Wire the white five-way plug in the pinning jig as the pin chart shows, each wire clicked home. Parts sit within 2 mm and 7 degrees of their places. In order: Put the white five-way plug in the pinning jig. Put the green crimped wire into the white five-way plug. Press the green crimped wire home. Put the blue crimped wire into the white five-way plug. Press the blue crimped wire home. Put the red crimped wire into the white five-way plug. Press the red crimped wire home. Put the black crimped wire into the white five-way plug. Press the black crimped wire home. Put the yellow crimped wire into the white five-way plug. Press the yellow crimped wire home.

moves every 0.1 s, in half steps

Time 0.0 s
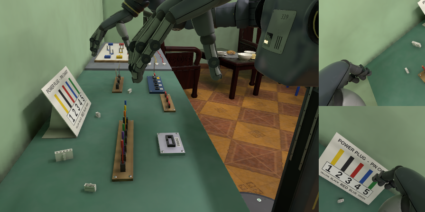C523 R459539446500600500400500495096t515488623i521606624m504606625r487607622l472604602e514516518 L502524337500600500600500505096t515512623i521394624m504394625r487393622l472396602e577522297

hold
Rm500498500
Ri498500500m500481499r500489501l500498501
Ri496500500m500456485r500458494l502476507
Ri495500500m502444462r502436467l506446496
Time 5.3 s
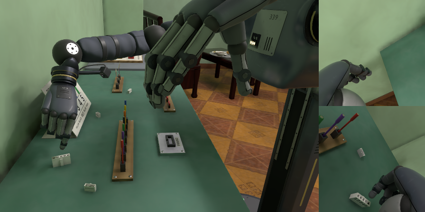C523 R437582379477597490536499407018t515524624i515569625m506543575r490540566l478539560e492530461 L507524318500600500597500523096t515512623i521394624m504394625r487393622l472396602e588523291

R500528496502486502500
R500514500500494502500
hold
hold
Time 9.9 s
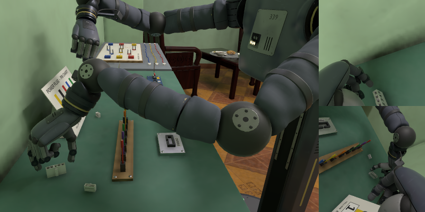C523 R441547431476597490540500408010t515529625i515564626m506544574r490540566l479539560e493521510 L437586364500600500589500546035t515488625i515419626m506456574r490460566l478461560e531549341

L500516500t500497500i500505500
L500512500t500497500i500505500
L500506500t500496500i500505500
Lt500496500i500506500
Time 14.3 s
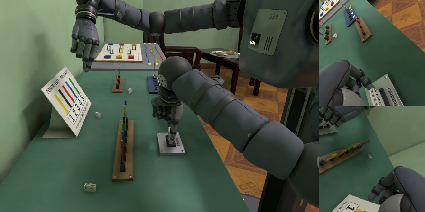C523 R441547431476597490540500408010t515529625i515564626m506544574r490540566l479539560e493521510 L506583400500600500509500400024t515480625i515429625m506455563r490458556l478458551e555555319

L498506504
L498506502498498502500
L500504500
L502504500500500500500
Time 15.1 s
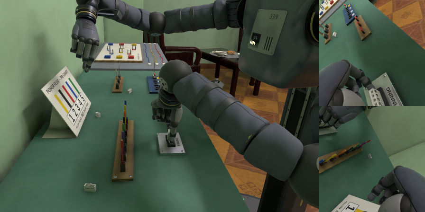C523 R441547431476597490540500408010t515529625i515564626m506544574r490540566l479539560e493521510 L505586400499600500509500400024t515481625i515430625m506455563r490458556l478458551e556556319

L500510500
hold
L500502500
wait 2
Lt501492499i501507499
Lt500499500i500500501
Lt500502500i500499500
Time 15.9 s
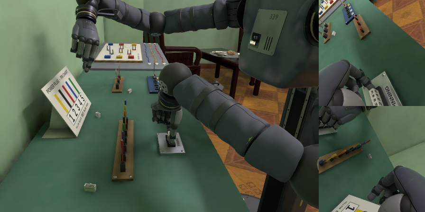C523 R441547431476597490540500408010t515529625i515564626m506544574r490540566l479539560e493521510 L505587400499600500509500400025t515482625i515428626m506455563r490458556l478458551e556557319

Lt500503500i500497500
Lt500504500i500497499
Lt500507500i500491500m500501503r500501502l500501501
Lt500505500m500501506r500503503l501503503
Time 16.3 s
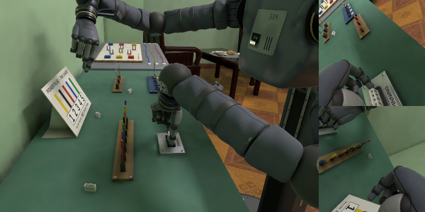C523 R441547431476597490540500408010t515529625i515564626m506544574r490540566l479539560e493521510 L505587400499600500509500400031t515486625i515424625m506455563r490458556l478459551e556557319

Lt500502500r500502506l501502505
Lm500500506r500501504
Lm500500505r500500503
R506502492500506500500 Lm500501505r500500502l500499503
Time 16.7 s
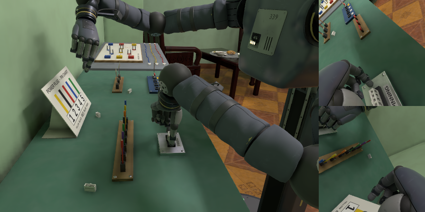C523 R441547431476597490539500408010t515529625i515564626m506544574r490540566l479539560e493521510 L505587400499600500509500400036t515488625i515419626m506456572r490460562l479461556e556557319

R515506480498518498500 Lr500500502l500500504
R523512471496528496500 L500498498r500500502l500501502
R527514465496534496500e508508516 Lr500500502l500500501
R527512463496536496500e506504514 L500490500r500500502l500500501
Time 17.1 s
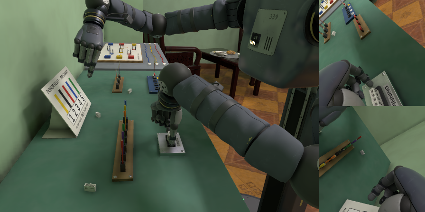C523 R446550425477597493518497402010t515529625i515564626m506544574r490540566l479539560e494523512 L505587400499600500509500400035t515488625i515419626m506457574r490460564l478461559e556557319

R525512465494536496500 L500474500
R525512467494536496500 L500450500r500500501
R523510467496538496500 L502424498l501500500
R523512467496538494500 L504408492
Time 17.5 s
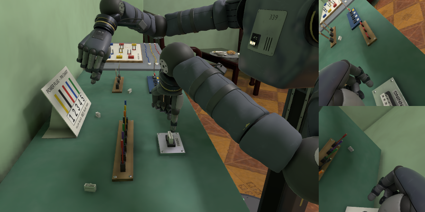C523 R451552417478597496490493401010t515529625i515564626m506544574r490540566l479539560e495524513 L505574400499600500509500400035t515488625i515419626m506457574r490460566l479461560e553553318

R523512467494538496500 L508402486
R523512469496536496500 L511402476
R523508469496536496500 L517406463
R523510469496538496500 L523418449
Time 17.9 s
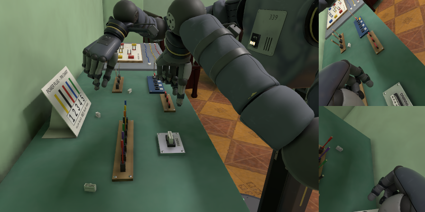C523 R456555411480598498462491408010t515529625i515564626m506544574r490540566l479539560e494527510 L508552393499600500509500400035t515488625i515419626m506457574r490460566l479461560e548544314

R523510469494538494500 L530432437
R521510469494538494500 L536450425
R521510469496538496500 L540468415
R523510469496536496500 L541484409
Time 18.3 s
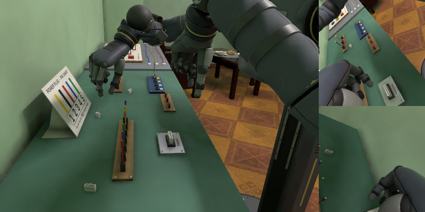C523 R461557404484599499437489423010t515529625i515564626m506544574r490540566l479539560e493530502 L517543376498600500509500400035t515488625i515419626m506457574r490460566l479461560e559536304

R523510469496536496500 L543496407
R523512469496538496500 L543500407
R521512469496538496500 L543500407
R521512469496536496500e496508444 L541500407
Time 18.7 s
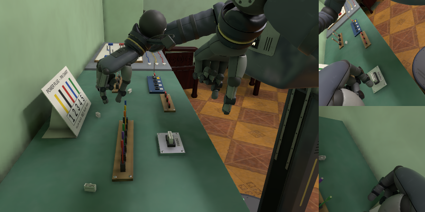C523 R466560397487599500418489444010t515529625i515564626m506544574r490540566l479539560e492535491 L526542355499600500509500400035t515488625i515419626m506457574r490460566l479461560e582529294

R523512469496536496500 L541502407
R523514469496536496500 L540506415
R523518469496538494500 L534514429
R523522469496538496500 L523518449
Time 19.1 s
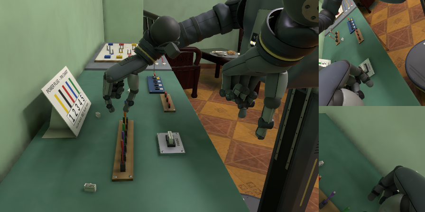C523 R471563390491600500405491470010t515529625i515564626m506544574r490540566l479539560e492538478 L534544338499600500509500400035t515488625i515419626m506457574r490460566l479461560e606508290

R521530471496536496500 L511522474
R515534480498530496500 L504518488
R506532490498522498500 L502510496
R502524496498512498500
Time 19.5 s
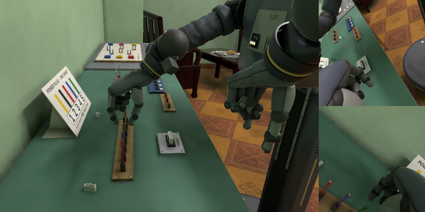C523 R474570386492600500401492490010t515529625i515564626m506544574r490540566l479539560e496542468 L535547335499600500509500400035t515488625i515419626m506457574r490460566l479461560e610498291

hold
hold
hold
hold
R500508502t500506500i501494500
